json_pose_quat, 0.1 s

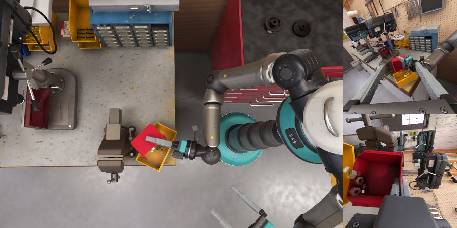R 486 -202 217, 76 -64 -11, 0 -18 98, 2. L 357 68 380, 34 -90 -26, -93 -30 -20, 80. Camera 426 -134 1140, -6 -13 -99, -90 44 0
{"right": {"position": [0.486, -0.202, 0.217], "rotation": [0.583, 0.697, 0.266, 0.320], "gripper": 0.002}, "left": {"position": [0.357, 0.068, 0.380], "rotation": [0.291, 0.605, -0.515, 0.532], "gripper": 0.080}}

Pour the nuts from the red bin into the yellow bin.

{"right": {"position": [0.483, -0.188, 0.215], "rotation": [0.624, 0.663, 0.272, 0.311], "gripper": 0.000}}
